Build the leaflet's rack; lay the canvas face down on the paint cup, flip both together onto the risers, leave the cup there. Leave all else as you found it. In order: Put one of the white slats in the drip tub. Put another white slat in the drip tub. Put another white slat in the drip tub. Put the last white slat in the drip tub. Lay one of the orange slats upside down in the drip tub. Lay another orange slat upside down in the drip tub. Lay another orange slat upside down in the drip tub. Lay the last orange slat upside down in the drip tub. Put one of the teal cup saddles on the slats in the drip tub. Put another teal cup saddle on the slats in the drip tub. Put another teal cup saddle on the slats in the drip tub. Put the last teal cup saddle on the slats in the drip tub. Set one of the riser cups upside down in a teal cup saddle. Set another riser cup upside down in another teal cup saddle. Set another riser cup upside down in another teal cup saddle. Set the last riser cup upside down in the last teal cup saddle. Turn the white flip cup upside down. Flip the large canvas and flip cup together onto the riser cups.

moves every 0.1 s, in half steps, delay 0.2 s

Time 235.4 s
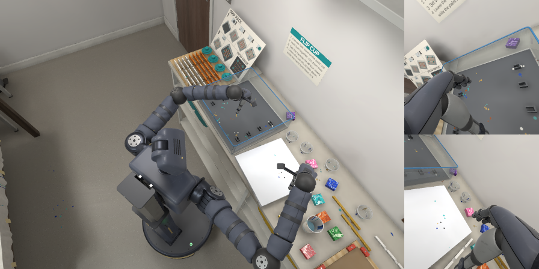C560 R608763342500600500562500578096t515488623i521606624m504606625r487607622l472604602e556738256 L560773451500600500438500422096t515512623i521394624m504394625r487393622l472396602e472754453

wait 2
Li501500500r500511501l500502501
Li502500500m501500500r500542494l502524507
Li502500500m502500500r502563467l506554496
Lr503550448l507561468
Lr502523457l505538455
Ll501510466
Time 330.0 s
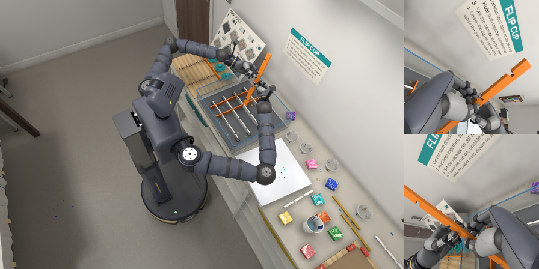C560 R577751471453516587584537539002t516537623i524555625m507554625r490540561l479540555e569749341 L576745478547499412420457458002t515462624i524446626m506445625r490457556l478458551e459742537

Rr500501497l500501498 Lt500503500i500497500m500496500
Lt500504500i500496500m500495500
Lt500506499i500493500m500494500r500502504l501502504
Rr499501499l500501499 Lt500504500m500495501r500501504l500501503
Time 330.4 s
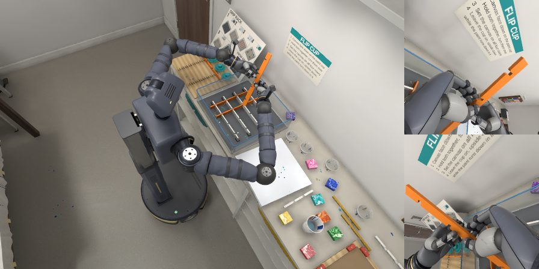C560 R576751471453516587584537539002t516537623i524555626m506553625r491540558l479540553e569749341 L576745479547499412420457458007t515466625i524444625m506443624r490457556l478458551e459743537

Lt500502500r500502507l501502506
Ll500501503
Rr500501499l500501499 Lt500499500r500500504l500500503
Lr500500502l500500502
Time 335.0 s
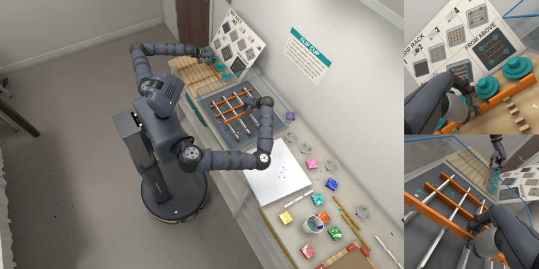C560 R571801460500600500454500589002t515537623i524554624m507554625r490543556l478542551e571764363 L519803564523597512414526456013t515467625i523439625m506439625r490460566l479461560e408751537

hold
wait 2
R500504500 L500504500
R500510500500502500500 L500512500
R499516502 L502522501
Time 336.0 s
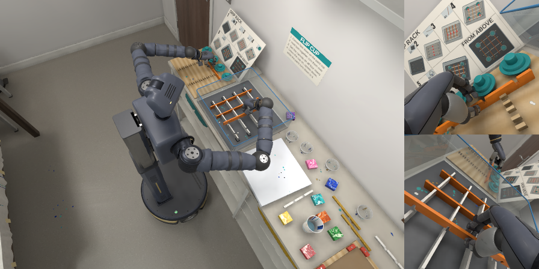C560 R571805460500600500455500589002t515537624i524554625m507554625r490543556l478542551e570765363 L519808564523597512414526456013t515467625i523439625m506439625r490460566l479461560e409751538

R501520498 L500508500t500493500i500506500m500506500
R500524500 Lt500494500i500506500m500506500
R500524500 Lt500497499i500501499m500502499
R500522500 Lt501493497i499503498m499503498r500500499l500500499
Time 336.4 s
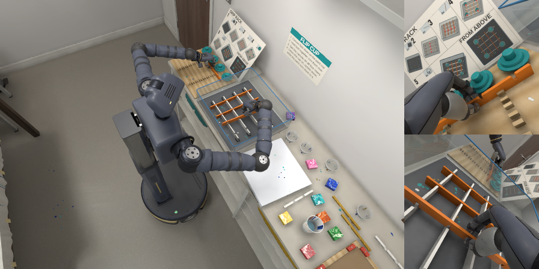C560 R571808460501600500455500589002t516537624i523555625m506554625r490543556l478542551e570767363 L519811564523597512414526456004t515462625i524444626m507444626r490460566l479461560e409752538

R500522500 Lt501488495i499504498m499504497r500500497l501500497
R500518500 Lt501487495i499505498m499505497
Lr500500497l501499497
Li499506498m500506497r500500497l501500497
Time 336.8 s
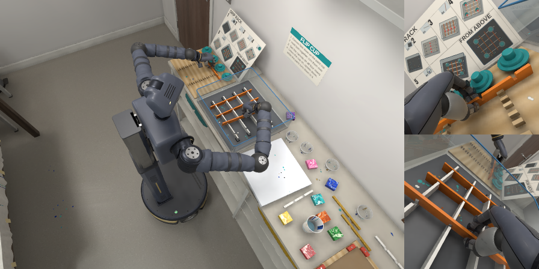C560 R571812460501600500455500589002t516537624i523554625m506553625r490543556l478542551e570769363 L519811564523597512414526456002t515461624i524444625m506444626r490460564l479461558e409752538

Lr500500497
Rt500509497m500497499 Lr500500497l500500498
hold
Lr500499497l500500498
hold
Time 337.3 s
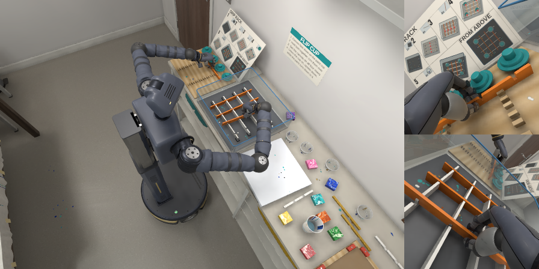C560 R571812460501600501455500589002t516537624i523554625m506553625r490543556l478542551e570769363 L519811564523597512414526456002t515461624i524444625m506444625r490460560l479460554e409752538

Lr500499498l500499498
Rt499510497
Lr499499499
hold
R500506500 Lr500499499l500499499
R500502500
R500496500
R500486500
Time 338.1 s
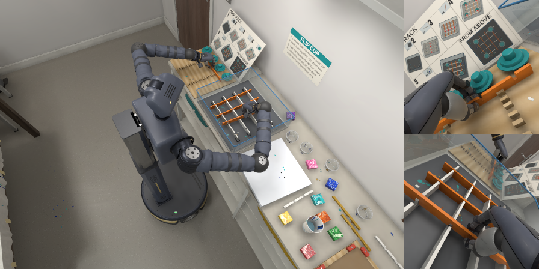C560 R571812460501600500455500589002t516537624i523554625m506553625r490543556l478542551e570769363 L519811564523597512414526456002t515461624i524445625m506444625r490458557l478459552e409752538

R500474500
R498468499e504478500
R498468499
R500472500
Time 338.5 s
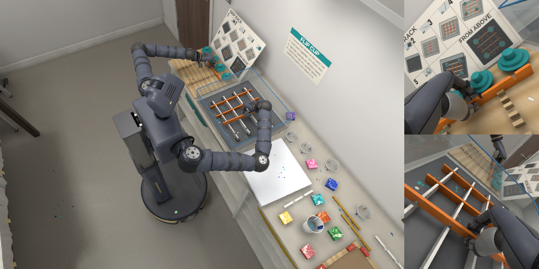C560 R571809460501600500455500589002t516537624i523554625m507554626r490543556l478542551e570768363 L519811564523597512414526456002t515461624i524445625m506444625r490458556l478458551e409752538

R500478500t498509497
R500484500
R500492500
hold
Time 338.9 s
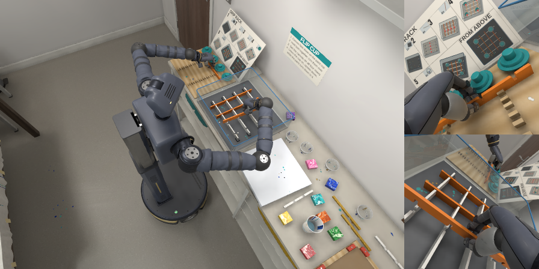C560 R571803460501600500455500589002t516537624i523554625m507554626r490543556l478542551e570764363 L519811564523597512414526456002t515461624i524445625m506444625r490458556l478458551e409752538

hold
R501504498
R501510498
R501516498501500498500
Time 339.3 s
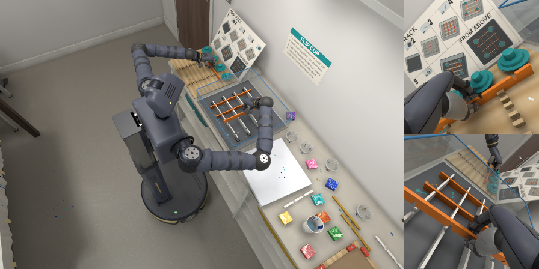C560 R571802460501600500455500589002t515537624i523554625m507554626r490543556l478542551e571764363 L519811564523597512414526456002t515461624i524445625m506444625r490458556l478458551e409752538

R501518498
R501516498501498498500
R500512500
R500510500
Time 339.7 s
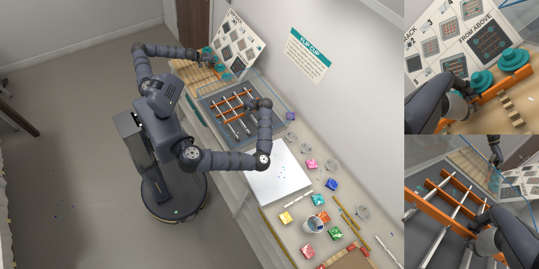C560 R571805460502600501455500589002t515537624i523554625m507554626r490543556l478542551e570766363 L519811564523597512414526456002t515461624i524445625m506444625r490458556l478458551e409752538

R500512500
R500516500
R500520500
R500522500
